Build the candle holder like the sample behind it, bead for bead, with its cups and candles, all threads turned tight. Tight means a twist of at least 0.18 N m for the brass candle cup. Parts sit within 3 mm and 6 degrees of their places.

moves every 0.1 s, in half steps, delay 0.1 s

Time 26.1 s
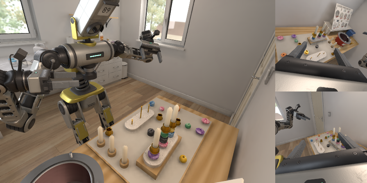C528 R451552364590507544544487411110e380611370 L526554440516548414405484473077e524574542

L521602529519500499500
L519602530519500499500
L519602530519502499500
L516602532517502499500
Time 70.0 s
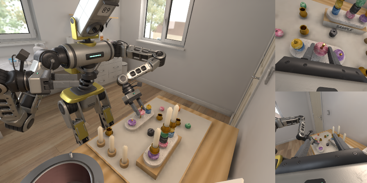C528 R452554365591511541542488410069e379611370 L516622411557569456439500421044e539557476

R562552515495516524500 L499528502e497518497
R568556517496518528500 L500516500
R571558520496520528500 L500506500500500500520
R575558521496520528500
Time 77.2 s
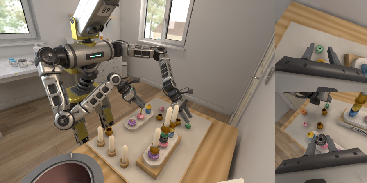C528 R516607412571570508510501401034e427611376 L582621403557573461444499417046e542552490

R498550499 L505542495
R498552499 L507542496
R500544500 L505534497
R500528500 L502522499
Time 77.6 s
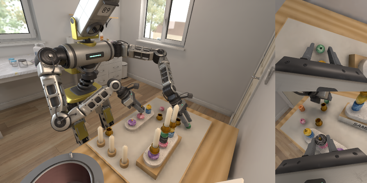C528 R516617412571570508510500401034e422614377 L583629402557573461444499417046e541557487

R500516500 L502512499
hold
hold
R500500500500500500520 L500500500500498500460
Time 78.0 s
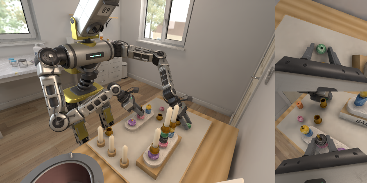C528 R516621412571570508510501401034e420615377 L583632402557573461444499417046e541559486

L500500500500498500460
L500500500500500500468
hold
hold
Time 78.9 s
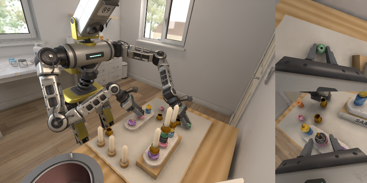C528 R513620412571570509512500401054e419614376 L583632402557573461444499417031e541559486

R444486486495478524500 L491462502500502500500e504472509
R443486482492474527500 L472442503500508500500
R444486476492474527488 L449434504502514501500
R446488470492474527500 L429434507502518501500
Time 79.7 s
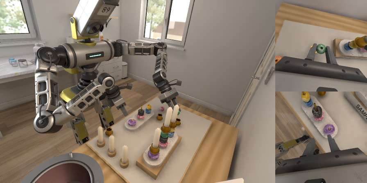C528 R490615401536591519547500411042e417602361 L561610404549573452430500429031e542547497

R458498451485474523500e492432446 L400460509500522500500e497478518
R460498449485474523500e489428449 L397464511500522500500e497480512
R461502447483474522500e490430456 L395470512500520500500e499484502
R463510448481474522500e489434464 L401480512502520501500e497488497
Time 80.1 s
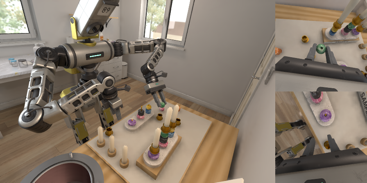C528 R481614391517598514563500422042e415589350 L539602407541572444419500441031e542542502

R467516449482476520500e491444473 L412490509502518501500e501492490
R476524460483478516500e496466486 L436504505499514502500e499500489
R485528473486482513500 L458516503499510502500
R493518488492490508500 L481514503
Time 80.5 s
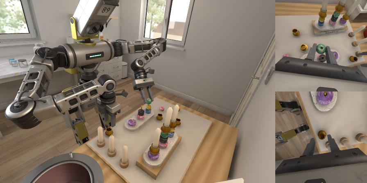C528 R475618381502600502575500434042e413578344 L522601409534573440413500451031e541540500

R499506498
L500500500
hold
L498500499
L484502504
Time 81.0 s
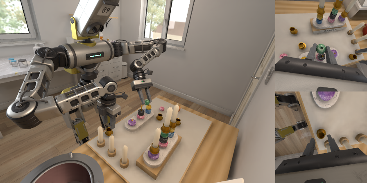C528 R474620380499600500577501436042e414578344 L521602409533573440412500452031e542541499

L473504509
L472510511
L479514507
L489516503
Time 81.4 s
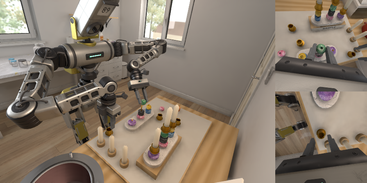C528 R474620380500600500577501436042e414578344 L516603410533573440412500452031e542542497

L498516501
L502514501
L502514501
hold
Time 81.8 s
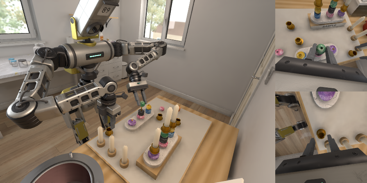C528 R474620380500600500577501436042e414578344 L515607411533573440412500452031e542545496

hold
hold
R500516500 L500518500e498508491
R499530502 L500534500e501514490
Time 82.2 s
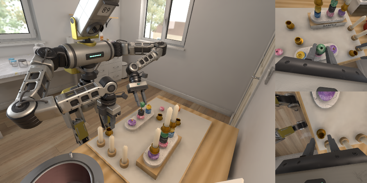C528 R474620380500600500577500436042e414578344 L515607411533573440412500452031e542546496

R499538502 L500536500e500522492
R502538501 L500526500e501516496
R502532501 L500514500e501510498
R500520500 L501504498500500500520
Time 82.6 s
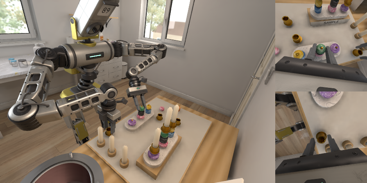C528 R475628381499600500577501436042e413581345 L515614411533573440412500452031e542549494

R500512500
R500506500
hold
R500498500499498498460
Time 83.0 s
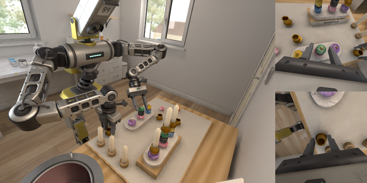C528 R475630381499600500577501436042e412582345 L515615411533573440412500452051e542550494

R500498500501500498460
R500500500500500500463
hold
L500498500
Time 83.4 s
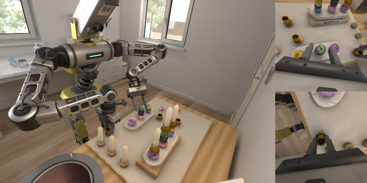C528 R474630381500600500577500437028e412582345 L515614411533573440412500452051e542550494

L499482502500502500500
L499462502
L502442507500506500500
R500498500 L504434516502510501500e493450542
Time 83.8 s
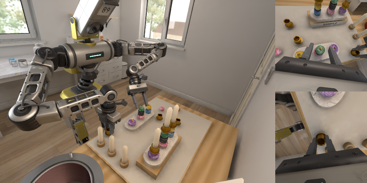C528 R475630381500600500577500437028e412582345 L515609411532573439412500453051e542547496

R502484501 L507446527502510501500
R507468504 L511474536502508501500
R527456516 L517510550502508501500
R548452528e564474508 L521538560504510501500
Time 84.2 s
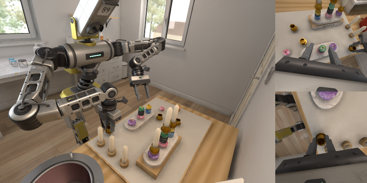C528 R476626381500600500577500437028e413581345 L517600417528574438409500459051e541540507

R566454537500498500500e581464514 L520558564504512501500
R573460543e587456522 L518570561502514501500e473550590
R571468543500498500500e580456527 L515570556502514501500e469550581
R564474537500498500500 L516562548504510501500e471540565
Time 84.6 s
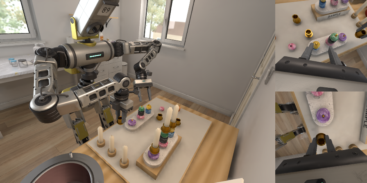C528 R490616389500600500578500437028e429574348 L521613431521575438405500468051e537548526

R549482526 L511546534502508501500e475526543
R534488518501498498500 L506532522502506501500e484516529
R518492509 L503516511e491510516
Le498506501
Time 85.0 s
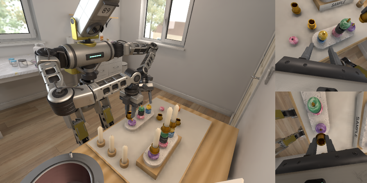C528 R500613395500600500579500439028e441570353 L523622437517576438404500474051e532554536

hold
hold
R507502510 L504508485
R516504517 L509516467
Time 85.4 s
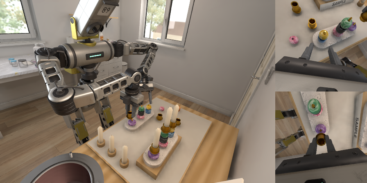C528 R500613395500600500579500439028e441569354 L524622437518576438404500473051e532555537

R515510514 L512520458
R510514509 L512518456
R503514503 L508516463
R502512501 L508512473
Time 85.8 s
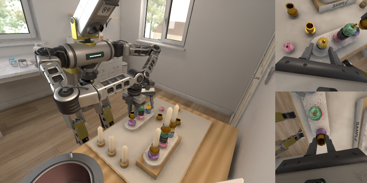C528 R502615398500600500579500439028e444570356 L526626428517576438404500473051e536557527

R500510500 L504506487
R499510502 L502502494500500500460
R499510502 L500500500500500500460e502494494
R500510500 L500500500500500500460
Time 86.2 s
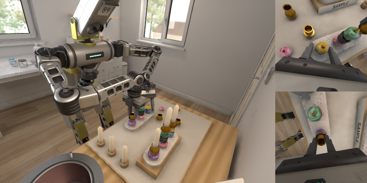C528 R502618398500600500579500439028e444571357 L527628425517576438404500473037e538558523

L500500500500500500490
R500504500 L500500500500500500490
L500500500500500500490
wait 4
R500504500500544500500
R500504500500588500500
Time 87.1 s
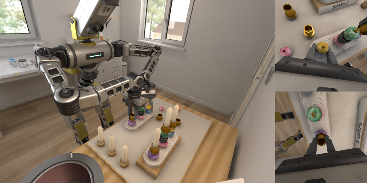C528 R502618398500600500579500439028e444572357 L527628425518576438404500473034e538557522

R500504500500604500500
R500504500500606500500
R499504502500608500500
R499504502500608500500e498502499
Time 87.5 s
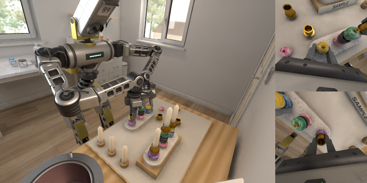C528 R503618398500600500522500402028e444574357 L527628425517576438404500473034e538557522

R499504502500606500500
R499504502500606500500
R499504504500608500500e499496498
R499504504500608500500
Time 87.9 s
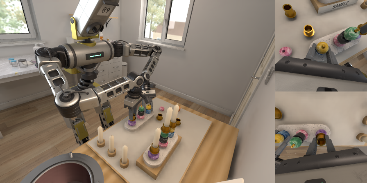C528 R503618397500600500447500415028e443576358 L527628425517576438404500473034e538557522

R499504504500606500500
R499504504500606500500e499508502
R501504504500608500500e499492496
R501504504500608500500
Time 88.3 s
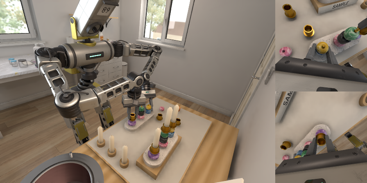C528 R502618397500600500402500478028e443575358 L527628425517576438404500473034e538557522

R501504504500606500500
R503504505501598498500
R503504505501564498500
hold
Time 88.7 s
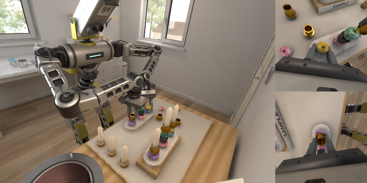C528 R502618397500600500414500551028e443576358 L527628425518576438404500473034e538557522

hold
hold
R503504505500500500511
hold
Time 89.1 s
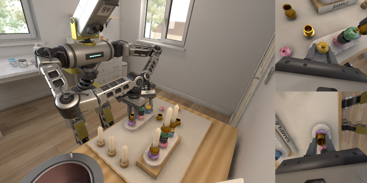C528 R502618397500600500420500560028e443577358 L527628425518576438404500473034e538557522

hold
hold
hold
R499500498
R499500498500476500500
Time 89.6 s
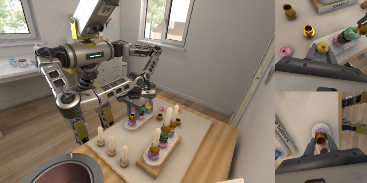C528 R502619398500600500420500560039e444577359 L527628425517576438404500473034e538557522

R501500498500432500500
R500500500500400500500
R500500500501388498500
R500500500500386500500
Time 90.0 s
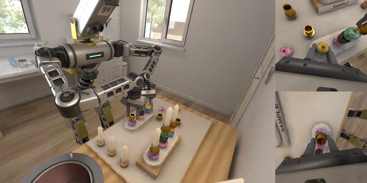C528 R502619398500600500402500522039e443575358 L527628425517576438404500473034e538557522

R500498500500388500500
R500500500500388500500
R500500500500386500500
R500500500500386500500
